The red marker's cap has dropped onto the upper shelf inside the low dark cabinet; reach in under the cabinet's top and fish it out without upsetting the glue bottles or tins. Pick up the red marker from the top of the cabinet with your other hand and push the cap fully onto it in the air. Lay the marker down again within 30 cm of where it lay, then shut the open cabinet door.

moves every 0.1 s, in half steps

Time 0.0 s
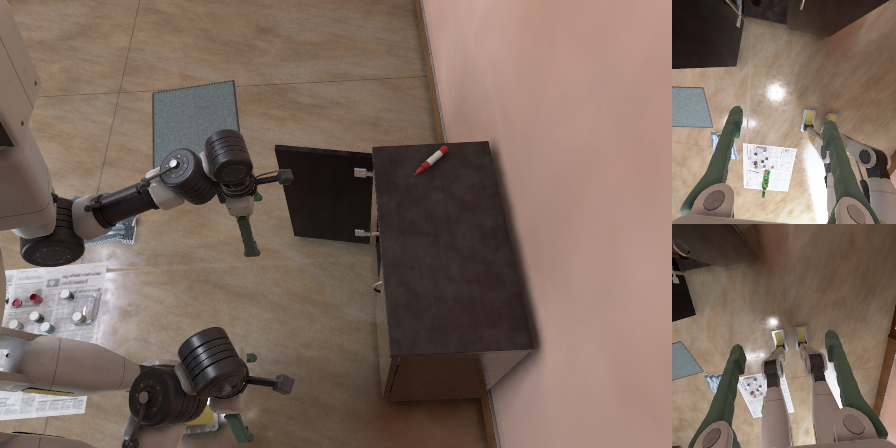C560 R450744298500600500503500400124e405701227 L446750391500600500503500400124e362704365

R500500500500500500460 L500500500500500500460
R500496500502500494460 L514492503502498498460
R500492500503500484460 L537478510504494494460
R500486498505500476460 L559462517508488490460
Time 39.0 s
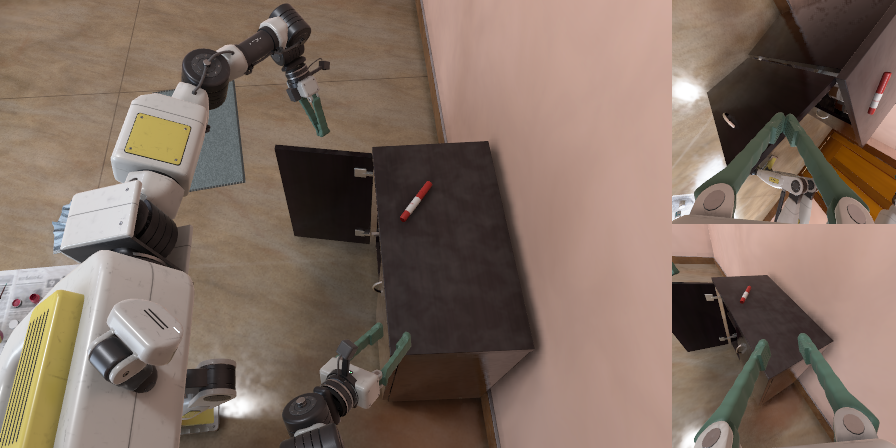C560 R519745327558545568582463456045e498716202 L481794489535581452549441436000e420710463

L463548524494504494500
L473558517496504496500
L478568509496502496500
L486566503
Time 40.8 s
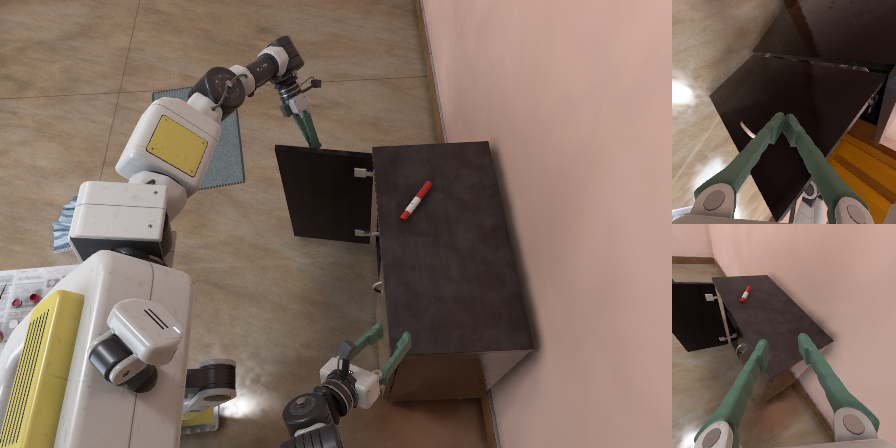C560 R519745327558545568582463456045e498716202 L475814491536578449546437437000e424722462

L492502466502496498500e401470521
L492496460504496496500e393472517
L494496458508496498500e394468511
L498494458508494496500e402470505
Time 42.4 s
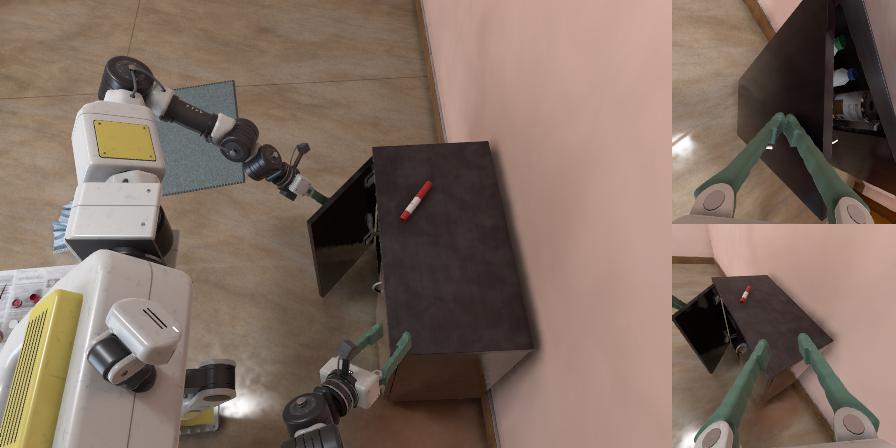C560 R519745327558545568582463456045e498716202 L487813440563578501558454433000e375712462

L565500445521482489500
L570498455521482489500
L570498463521482489500
L567498471521482489500
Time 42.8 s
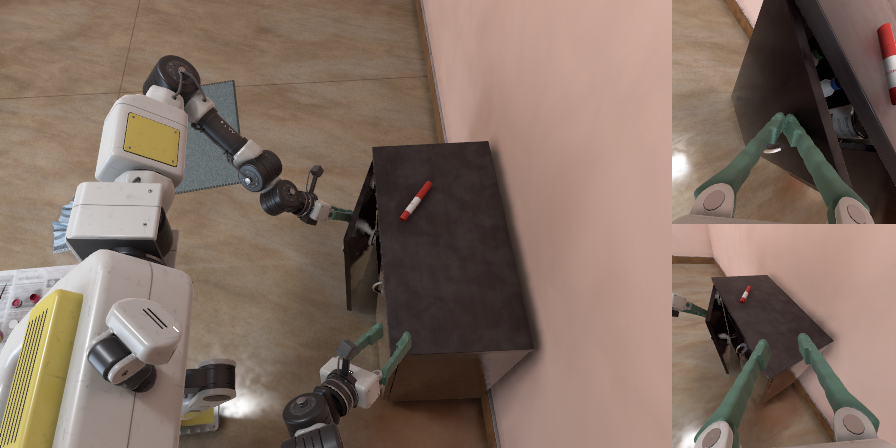C560 R519745327558545568582463456045e498716202 L500813431567572519563459434000e399716465

L559498477517484489500
L549498486514488491500
L540498492512492493500
L536498494510492496500
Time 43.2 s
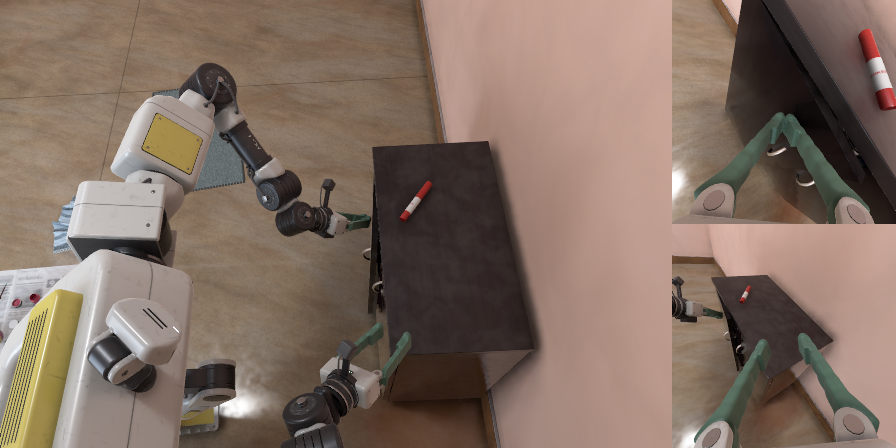C560 R519745326558545568582463456045e498716202 L511813428569565532566462435000e419720463

L530498497508494496500
L516500497504496498500
hold
hold
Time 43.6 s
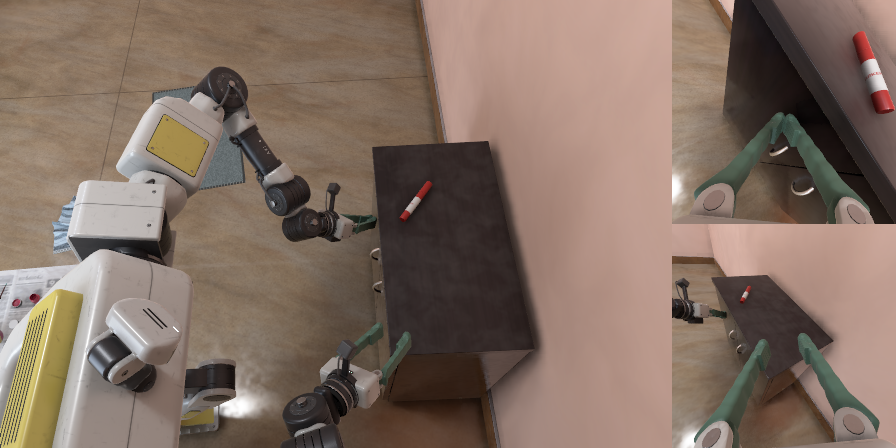C560 R519745327558545568582463456045e498716202 L515813427569562537568463436000e426721461

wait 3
L498500502
hold
hold
L482490499500500500540
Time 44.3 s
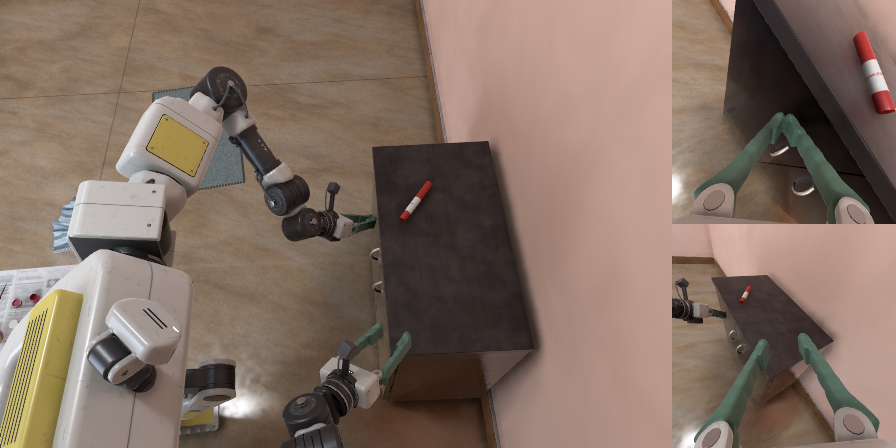C560 R519745327558545568582463456045e498716202 L515813427569562537568463436000e425721461

L462480500500500500540
L444468499500500500540
L438464497500500500540
L444468499500500500540
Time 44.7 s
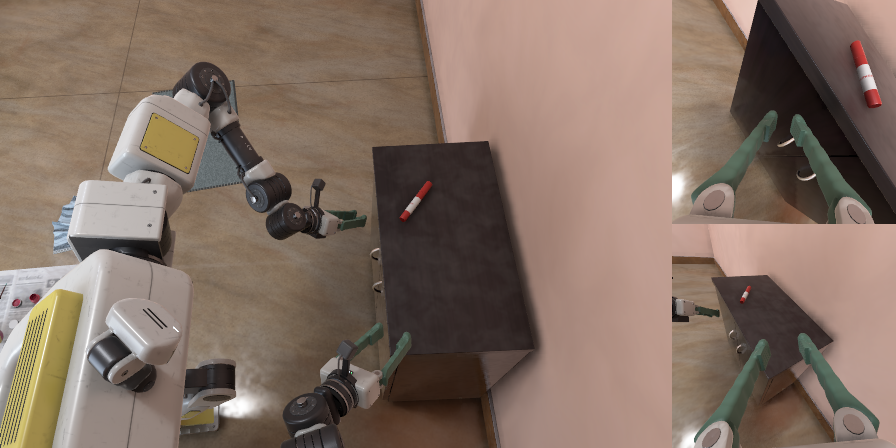C560 R519745326558545568582463456045e498716202 L504807427569563537568463437030e414719464

L456474500500500500530
L464478498e468506502
L468480500e486512501
L468480502e498516498
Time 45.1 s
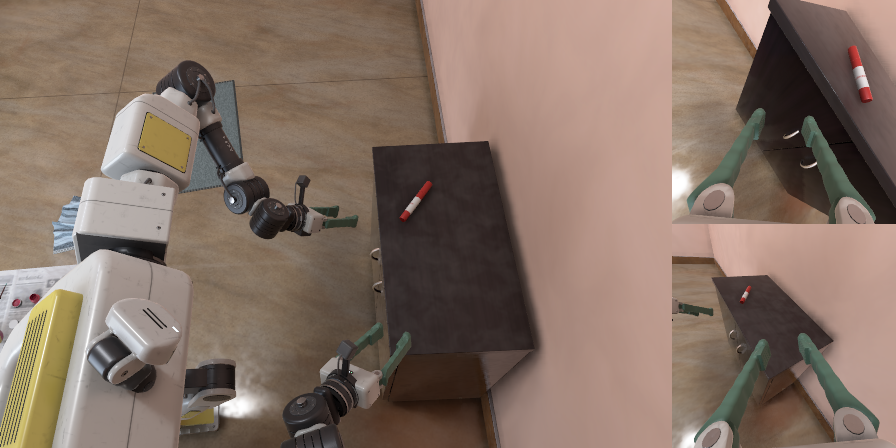C560 R519745327558545568582463456045e498716202 L496803426568563536568463436060e407719465

L474482505e504514498
Le506512498
L502498506502500498500
hold
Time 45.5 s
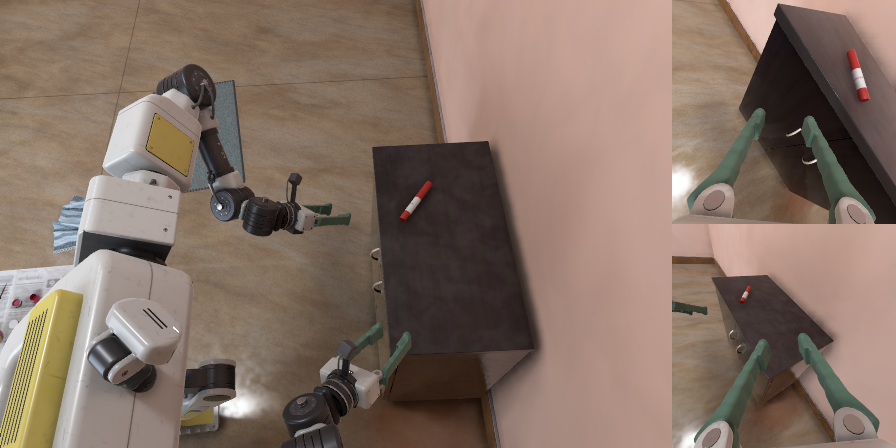C560 R519745327558545568582463456045e498716202 L492800427569563537568463436060e407721464

hold
hold
hold
hold
L502498500
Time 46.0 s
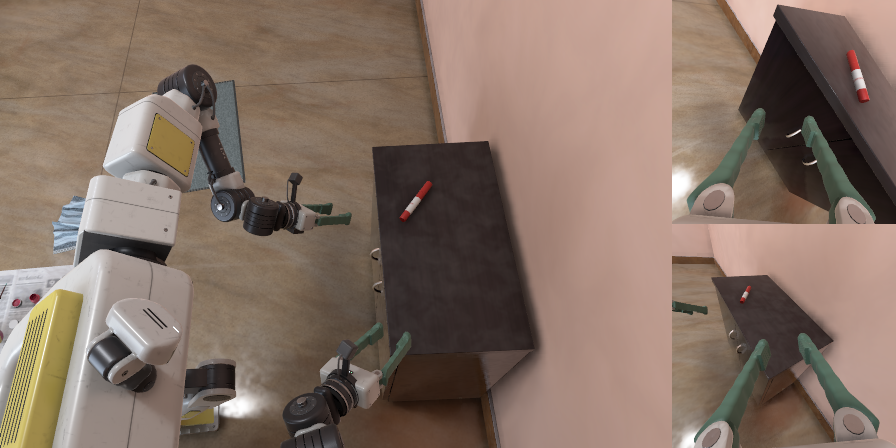C560 R519745327558545568582463456045e498716202 L492800427569562537568463436060e407721464

hold
hold
hold
hold
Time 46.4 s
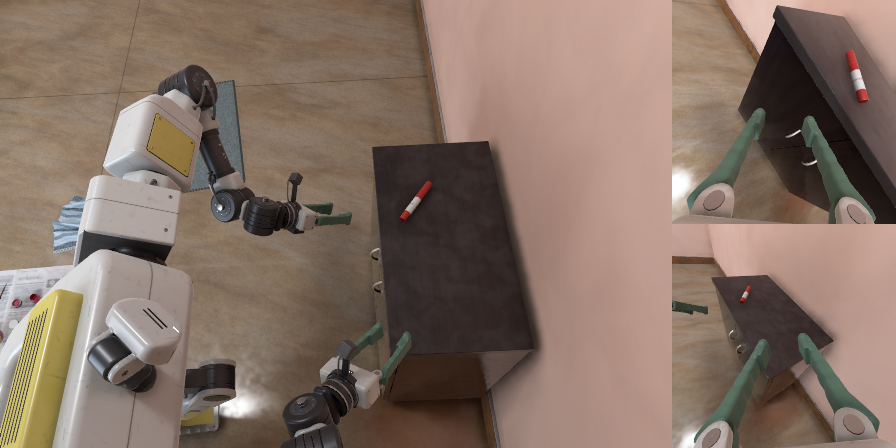C560 R519745327558545568582463456045e498716202 L492800427569562537568463436060e407721464

hold
hold
hold
hold
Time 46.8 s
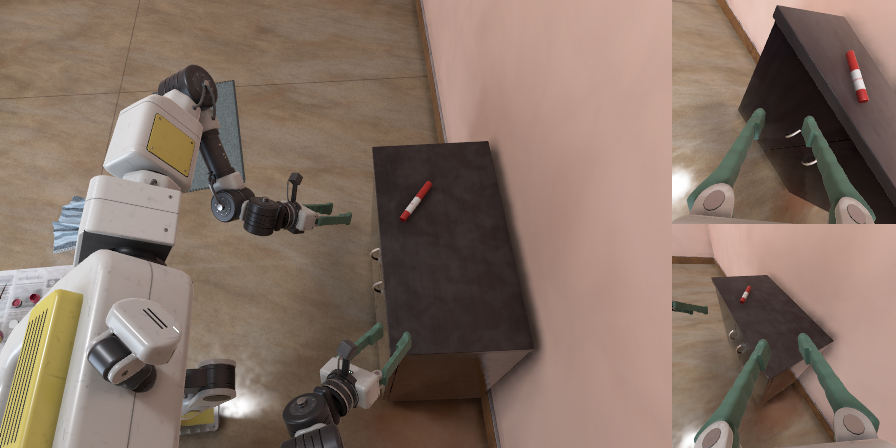C560 R519745327558545568582463456045e498716202 L492800427569562537568463436060e407721464

done
